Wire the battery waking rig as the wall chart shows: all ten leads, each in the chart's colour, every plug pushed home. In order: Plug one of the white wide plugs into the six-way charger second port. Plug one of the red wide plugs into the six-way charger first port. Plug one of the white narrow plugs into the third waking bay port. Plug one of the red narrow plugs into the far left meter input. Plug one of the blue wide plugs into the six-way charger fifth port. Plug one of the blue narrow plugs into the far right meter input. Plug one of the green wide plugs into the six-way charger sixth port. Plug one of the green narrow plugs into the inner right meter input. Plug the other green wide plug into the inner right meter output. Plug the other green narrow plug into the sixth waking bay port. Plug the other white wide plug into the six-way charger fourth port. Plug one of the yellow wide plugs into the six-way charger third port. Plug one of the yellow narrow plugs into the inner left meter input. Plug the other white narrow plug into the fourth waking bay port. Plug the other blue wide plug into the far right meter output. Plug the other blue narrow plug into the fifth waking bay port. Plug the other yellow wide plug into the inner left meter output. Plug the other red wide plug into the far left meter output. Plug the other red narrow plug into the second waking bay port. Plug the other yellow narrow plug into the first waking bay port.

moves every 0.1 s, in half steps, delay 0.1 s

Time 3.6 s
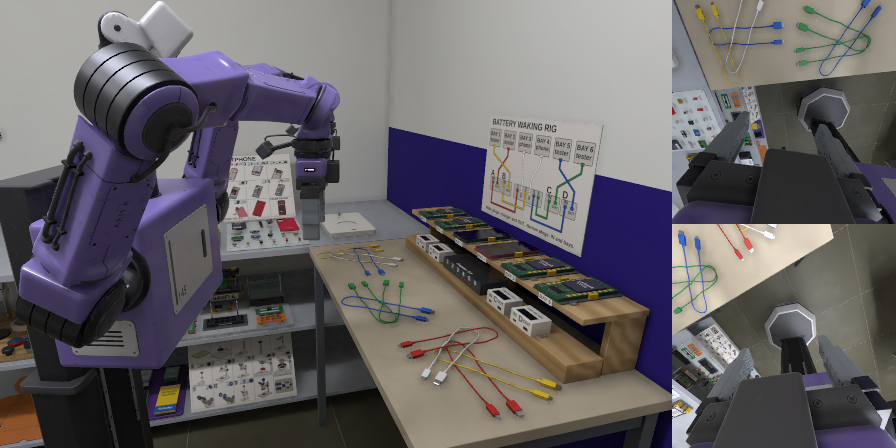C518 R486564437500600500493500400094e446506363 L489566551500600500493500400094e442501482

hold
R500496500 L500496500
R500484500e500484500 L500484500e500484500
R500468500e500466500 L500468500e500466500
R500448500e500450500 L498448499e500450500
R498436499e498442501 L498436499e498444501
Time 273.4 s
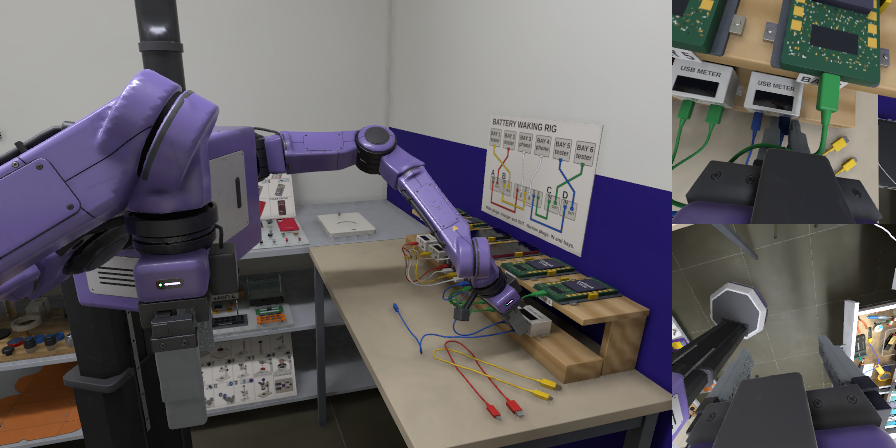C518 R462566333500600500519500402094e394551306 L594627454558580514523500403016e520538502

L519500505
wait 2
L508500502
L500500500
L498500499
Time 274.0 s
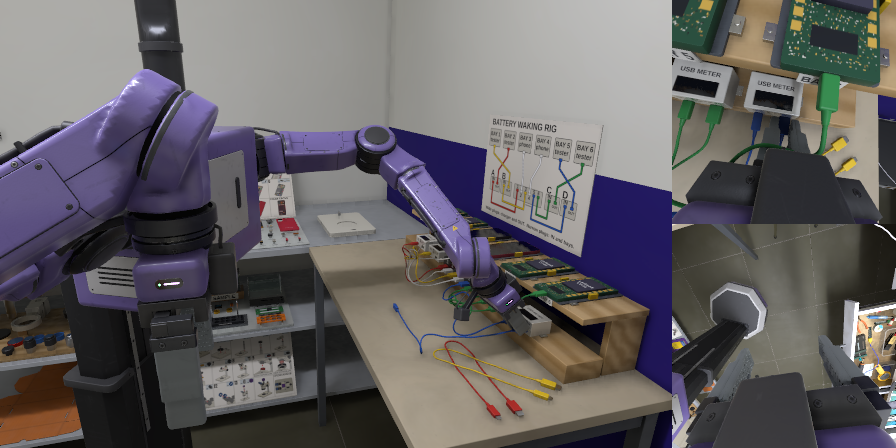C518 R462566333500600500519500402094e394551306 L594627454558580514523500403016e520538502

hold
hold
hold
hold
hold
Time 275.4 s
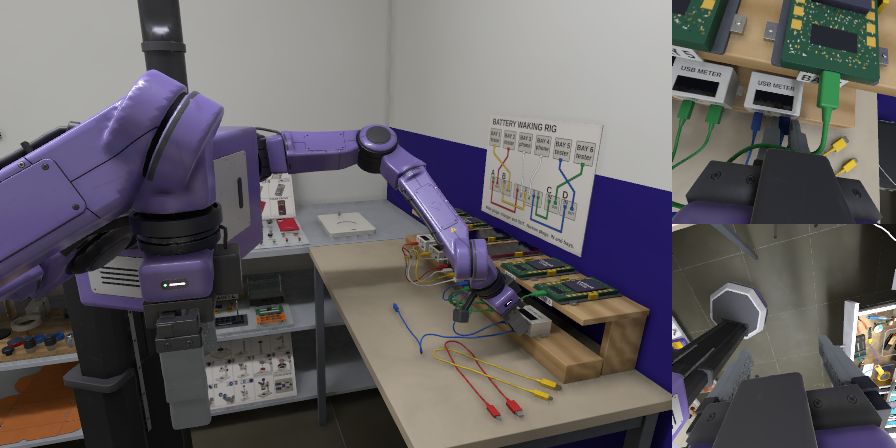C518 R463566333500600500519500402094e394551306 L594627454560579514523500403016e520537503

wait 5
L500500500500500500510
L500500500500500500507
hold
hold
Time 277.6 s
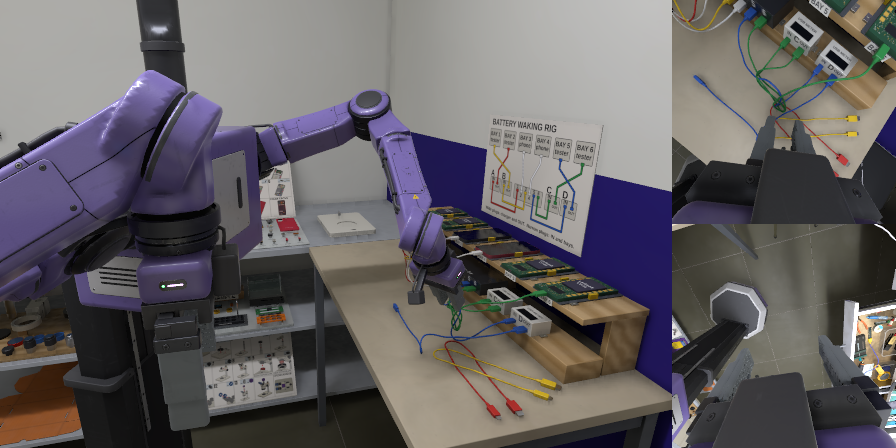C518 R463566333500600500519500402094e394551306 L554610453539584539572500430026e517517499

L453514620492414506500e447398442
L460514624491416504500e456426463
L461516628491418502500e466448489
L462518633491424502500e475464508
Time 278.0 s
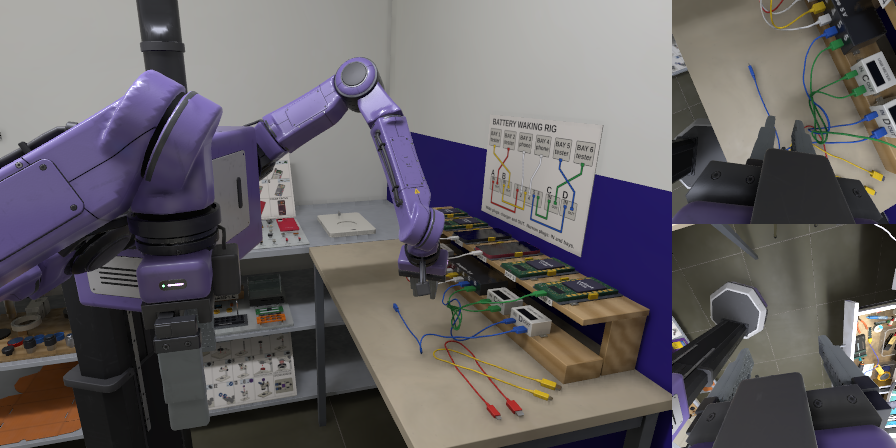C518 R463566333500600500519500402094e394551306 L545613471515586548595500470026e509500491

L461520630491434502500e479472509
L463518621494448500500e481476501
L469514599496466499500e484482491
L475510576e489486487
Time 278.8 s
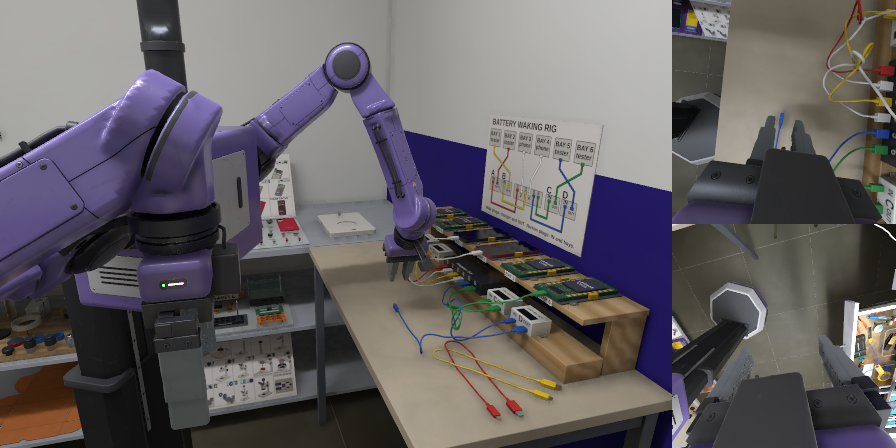C518 R463566333500600500519500402094e394551306 L535618502493589544599500515026e504493490

hold
L500500500500500500493
L499512502506500502500
L499532502514500502500e519534439
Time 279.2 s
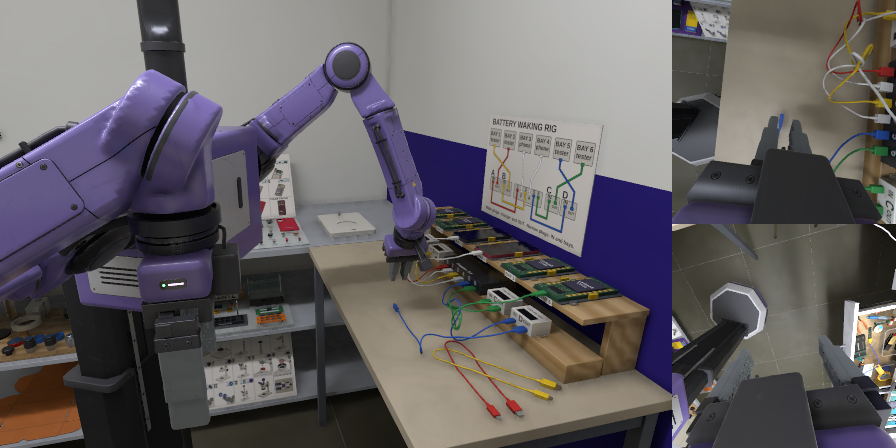C518 R463566333500600500519500402094e394551306 L535618502493589545599500515019e504493490

L499554504528500505500e527566391
L499572502540502507500e529598361
L500580500542502505500
L499580498536502504500
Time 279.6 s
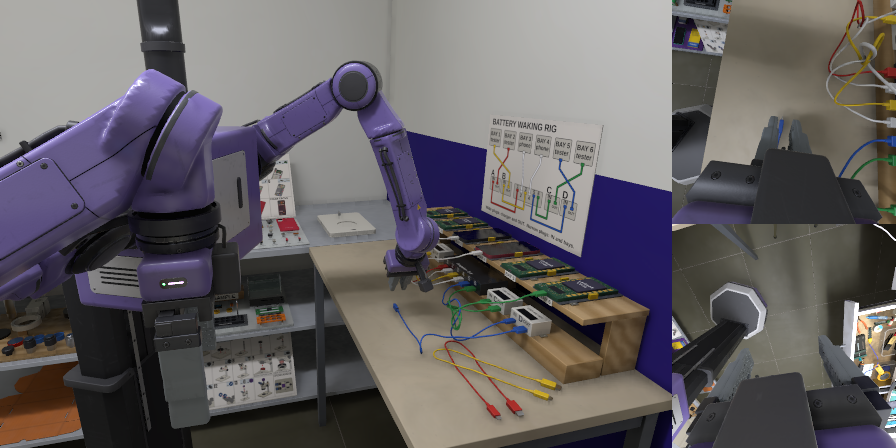C518 R463566333500600500519500402094e394551306 L535626503490581558599501516019e508502477

L498570499524502502500
L498558501
L499540502
L500522500500502500481
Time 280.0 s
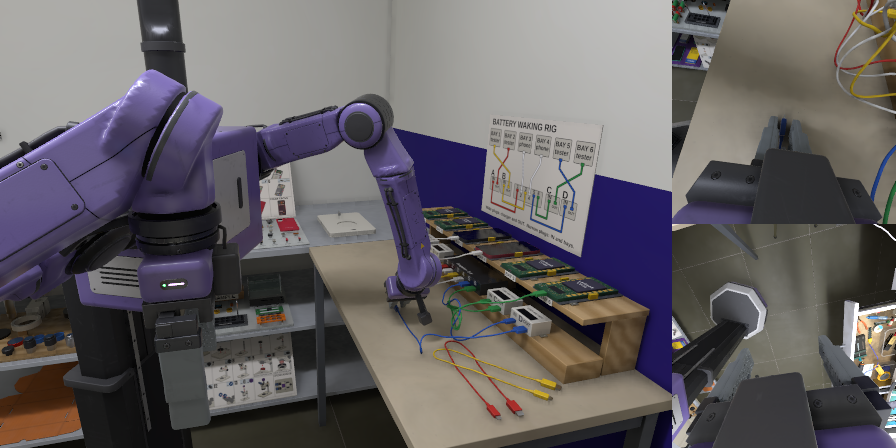C518 R463566333500600500519500402094e394551306 L535638503489572569599501515019e511518464

hold
hold
hold
hold
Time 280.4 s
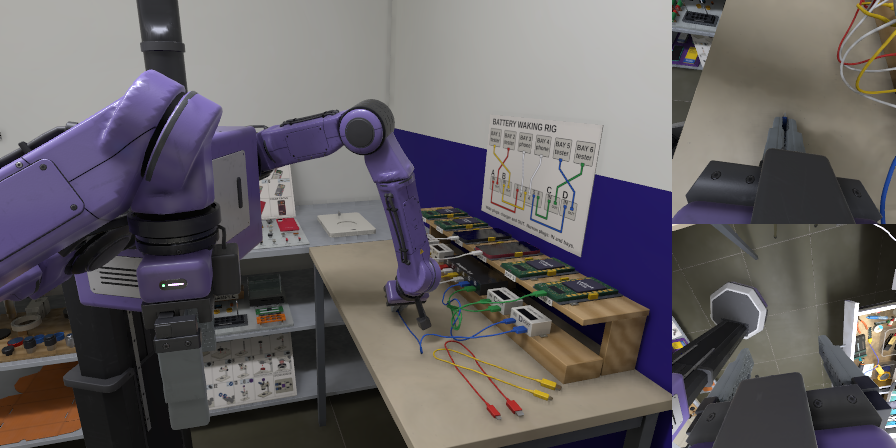C518 R463566333500600500519500402094e394551306 L535639503490572569599501514007e512521463

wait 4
L502500501
hold
hold
hold
L500474500
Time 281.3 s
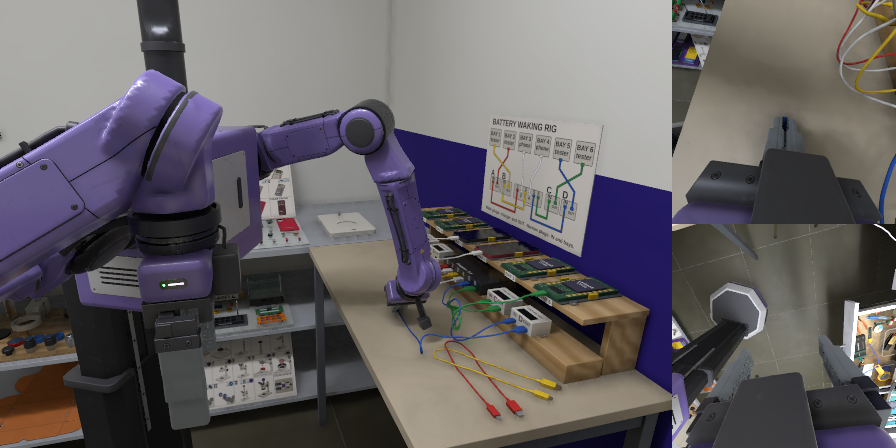C518 R463566333500600500519500402094e394551306 L535639503490572568599501514007e512521463

L501446498498502499500
L504418495486514507500e478408534
L506406487472530513500e466382551
L511398476463548513500e447366556
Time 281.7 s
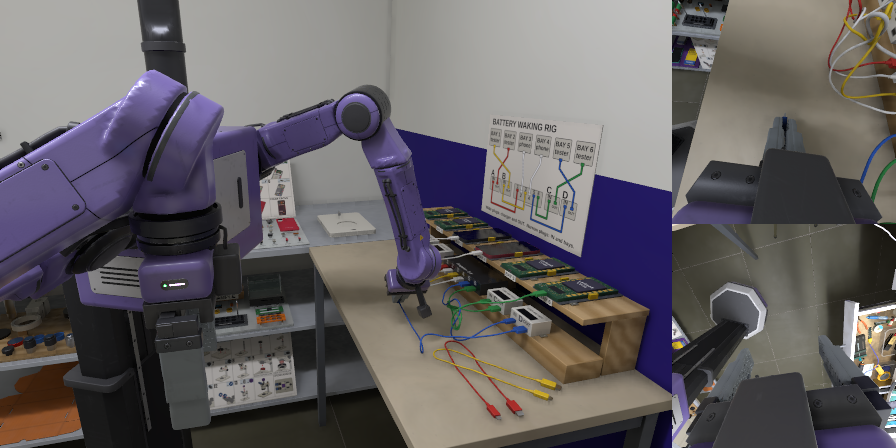C518 R463566333500600500519500402094e394551306 L536631502492575566599502510007e510514464

L516394465461560506500e429366555
L523396452465568499500e418376557
L530402442467572493500e417394560
L544414437470574488500e426418559
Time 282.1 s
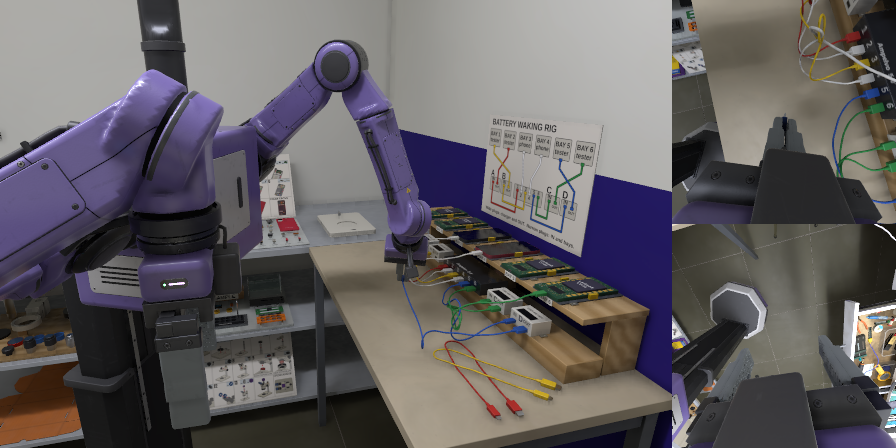C518 R463566333500600500519500402094e394551306 L539614496509587549597504476007e500493473

L558428437472574482500e440438554
L578446442471572476500
L591464448469568471500
L585484461467556470500e480510420
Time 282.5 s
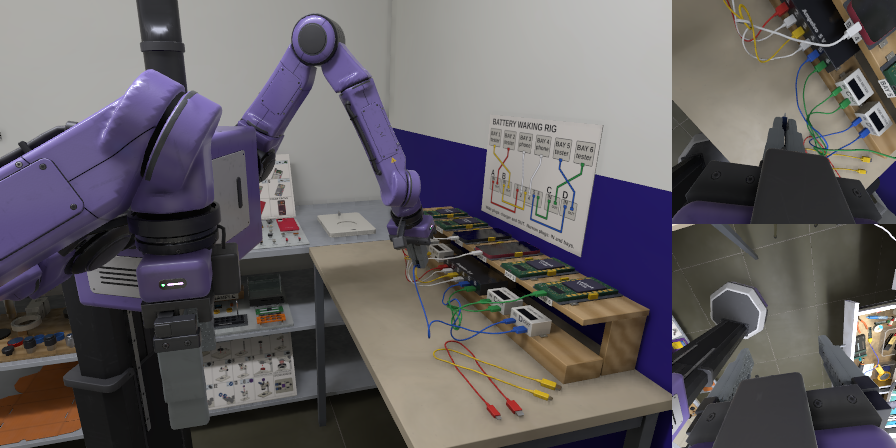C518 R463566333500600500519500402094e394551306 L549602487534591526579488439007e489481482

L574494470464544472500e489538366
L565498474462536471500e506550379
L567496475453532467500e538548452
L572498480441528457500e570546525
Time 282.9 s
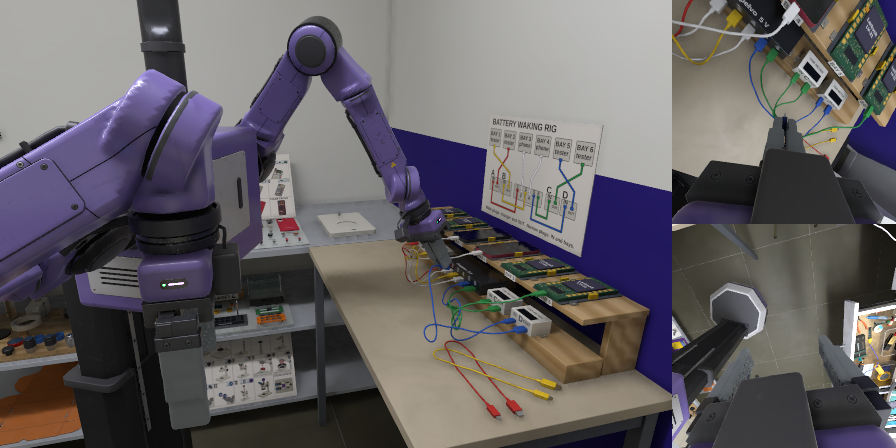C518 R463566333500600500519500402094e394551306 L560602481550586497558464427007e487484468

L573502489432520453500
L571504497427512449500
L564506501425504449500
L556506501422498450500
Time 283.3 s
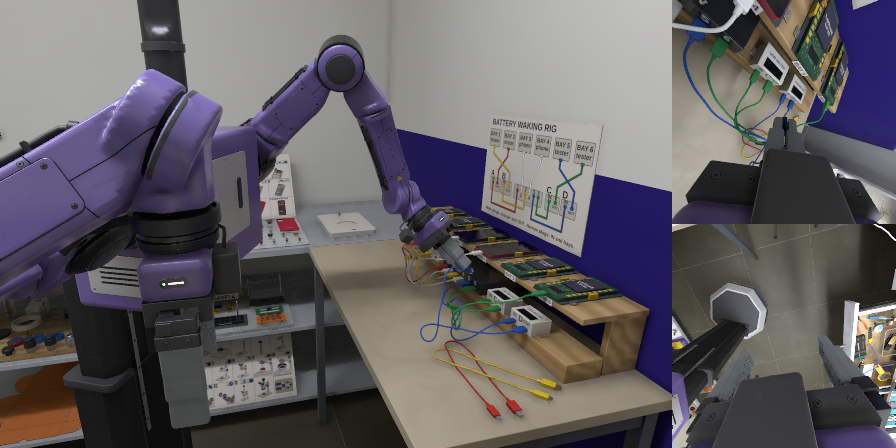C518 R463566334500600500519500402094e394551306 L572602478567564461535427442007e499491476

L547506502422494450500
L542506505424492452500
L546508513435490457500
L554512515447490467500
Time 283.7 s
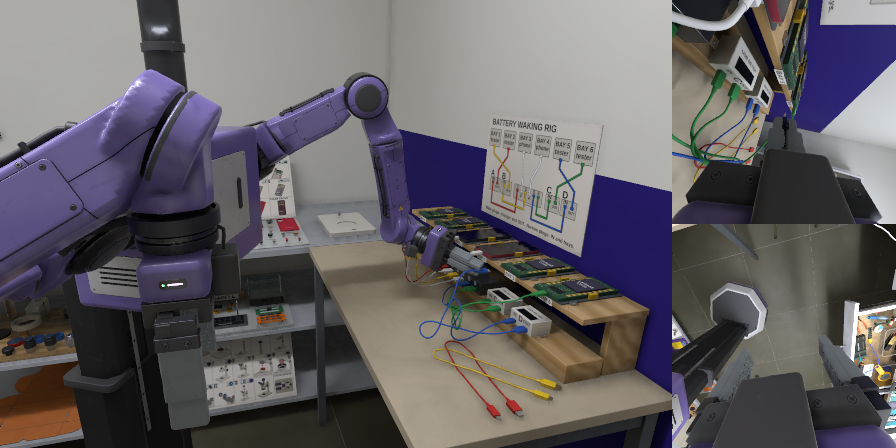C518 R463566333500600500519500402094e394551306 L579603477580523444513403479007e513507496

L556514515466492478500
L553514512
L537510510
hold
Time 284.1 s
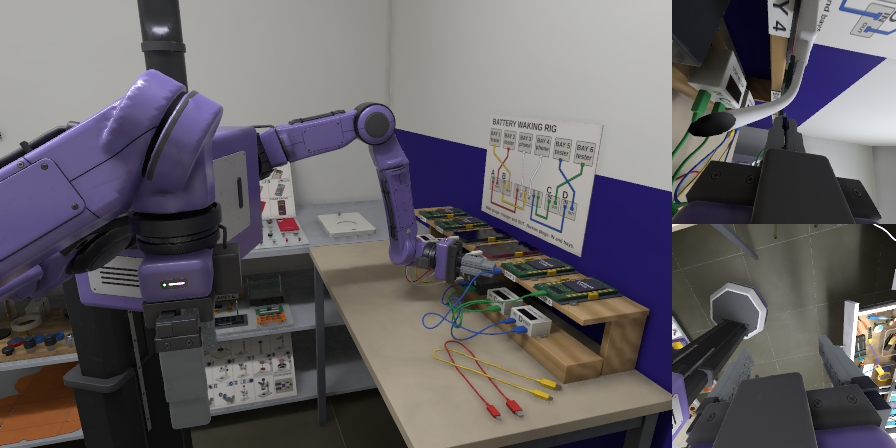C518 R463566333500600500519500402094e394551306 L588604479583502444501400498007e518522505

L507504504
hold
hold
hold
L504500501
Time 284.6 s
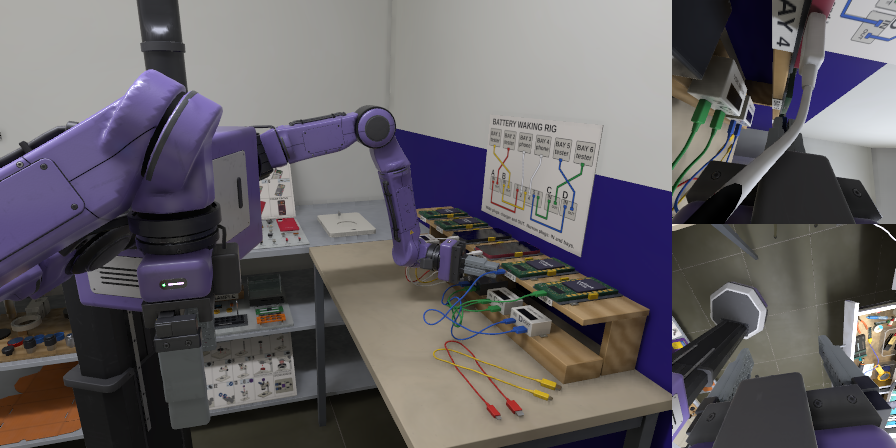C518 R463566333500600500519500402094e394551306 L590605480583502445501400498007e518524504

L510500503
L512500503
L514500504
L512500503
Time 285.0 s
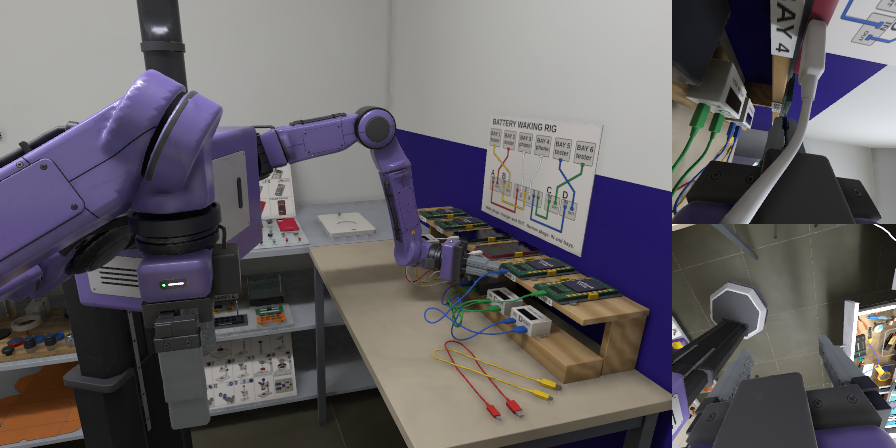C518 R463566333500600500519500402094e394551306 L591605480583502445501400498007e518525504

L512500503
hold
hold
hold
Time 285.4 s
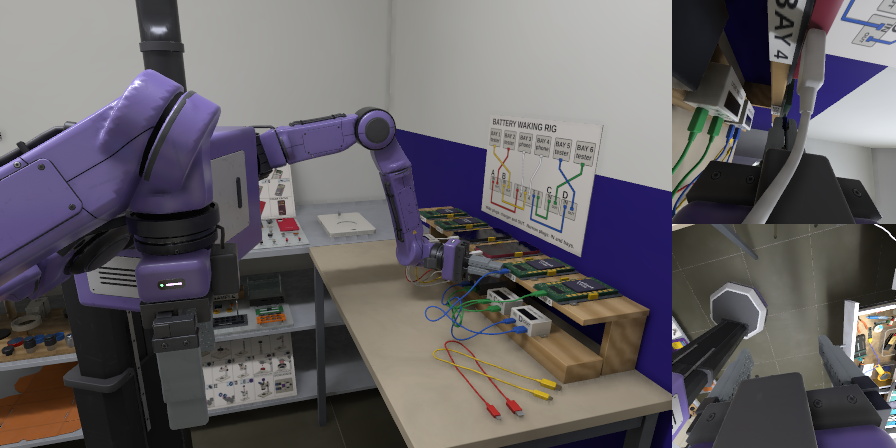C518 R463566333500600500519500402094e394551306 L592605480583502444501400498007e518525504

L512500503
L515500504
L517500505
hold
hold
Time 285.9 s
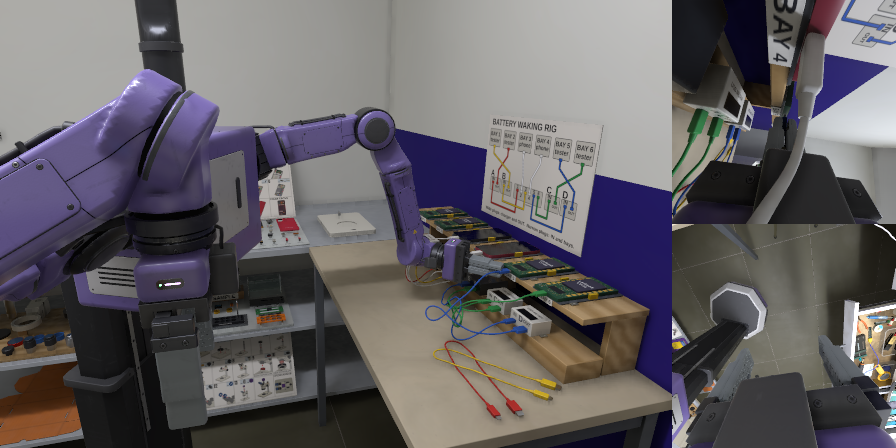C518 R462566333500600500519500402094e394551306 L593605480583502444501400498007e518526504

hold
L520500503
L524500504
hold
hold
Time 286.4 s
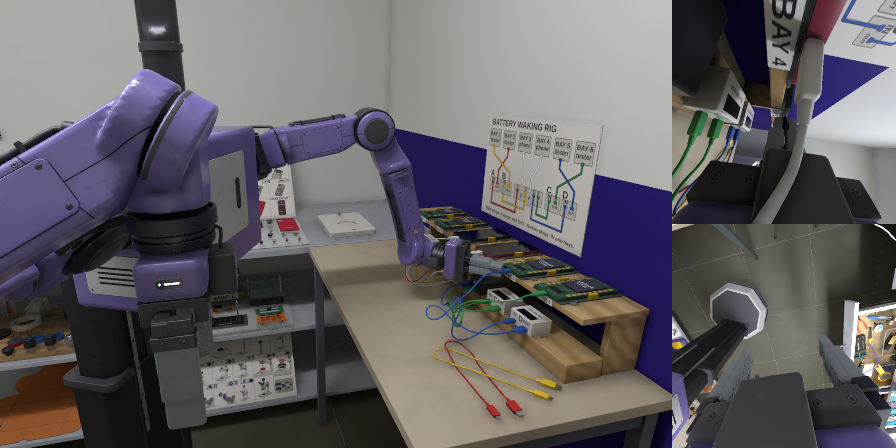C518 R462566333500600500519500402094e394551306 L593605481583502444501400498007e518526504

hold
hold
L508500500
L501500498
L499500498
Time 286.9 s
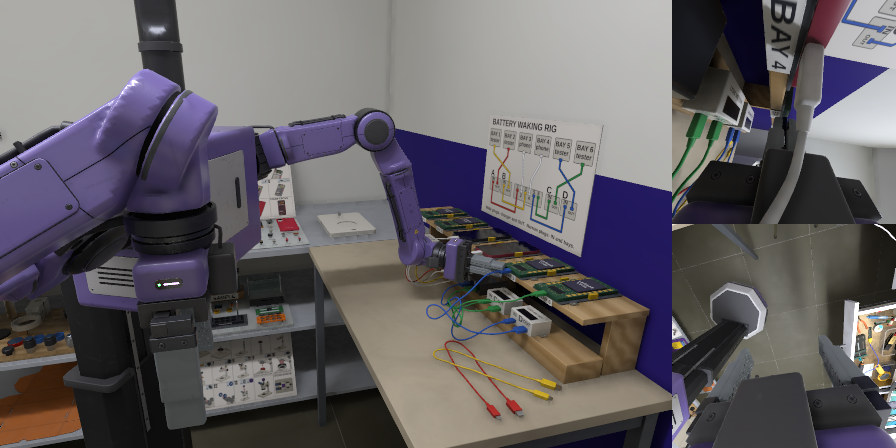C518 R462566333500600500519500402094e394551306 L594605481583502444501400498007e519526504

hold
L499500498
hold
hold
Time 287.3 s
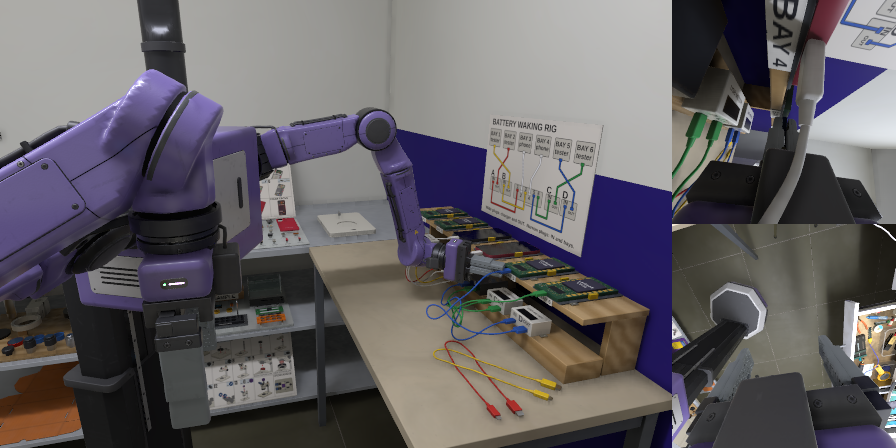C518 R463566333500600500519500402094e394551306 L594605481584502445501400498007e519525504

L499500498500502500510
L499500498500502500507
hold
L500500500500500500500
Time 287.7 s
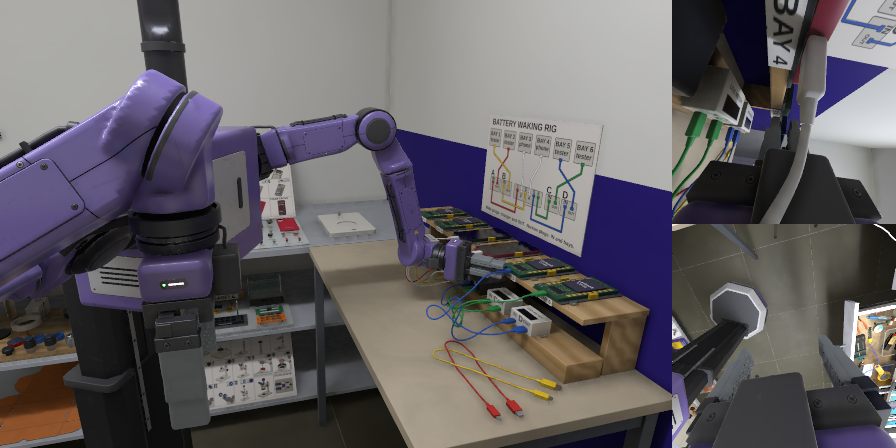C518 R463566333500600500519500402094e394551306 L593605480583502444501400498014e518526504

L496500505
L482500520
L461496535
L431484541
L405470538500500500511
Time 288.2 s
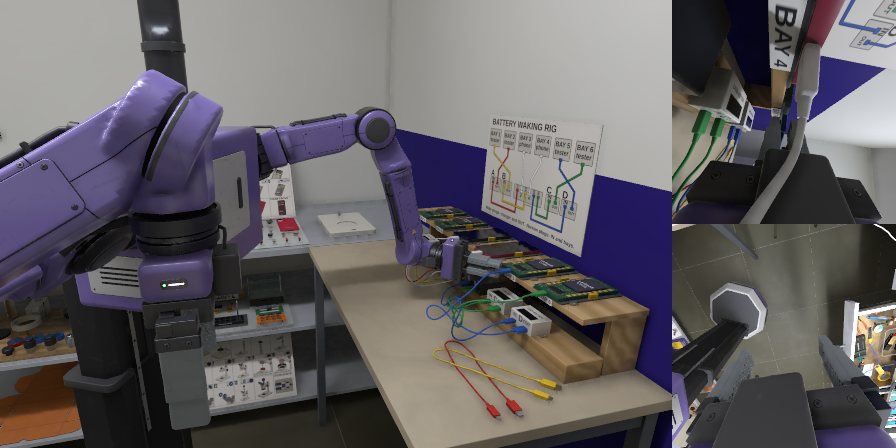C518 R463566333500600500519500402094e394551306 L591605483583502445501400498014e518525506

L386456523
L376446506
L375438489
L375436481e461430521
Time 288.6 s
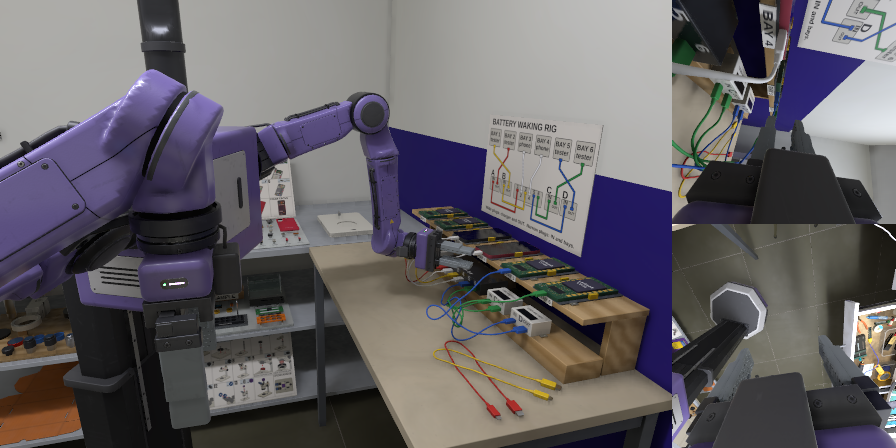C518 R463566333500600500519500402094e394551306 L574599487584503445501400497025e514515511

L378436477
L382438476
L392442477
L408450479
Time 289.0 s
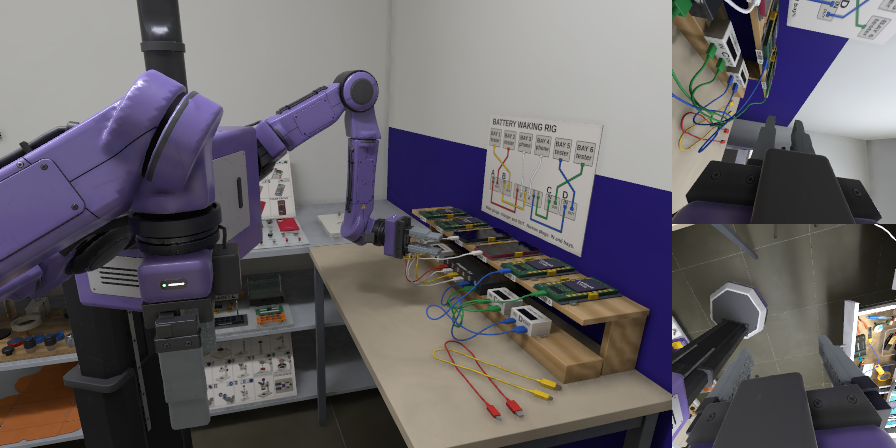C518 R463566333500600500519500402094e394551306 L554589484584503445501400497025e507504514

L439466488
L469482494
hold
hold
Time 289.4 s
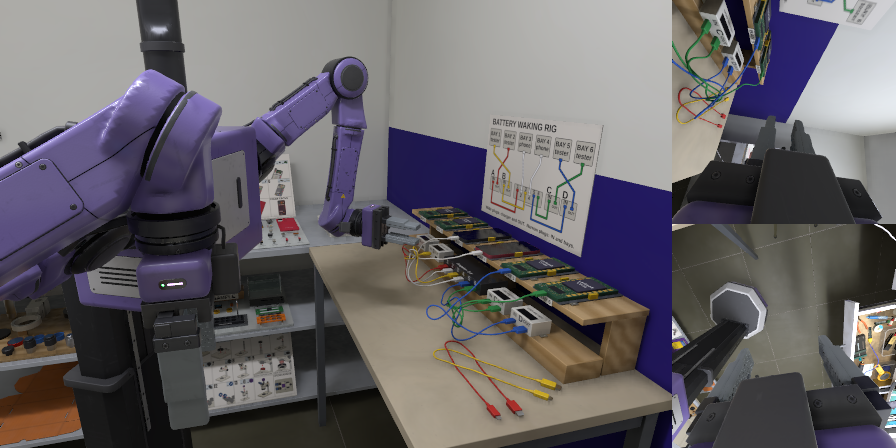C518 R463566333500600500519500402094e394551306 L542583482583502445501400498025e502498517

hold
hold
L499500498
L502504492502502499500
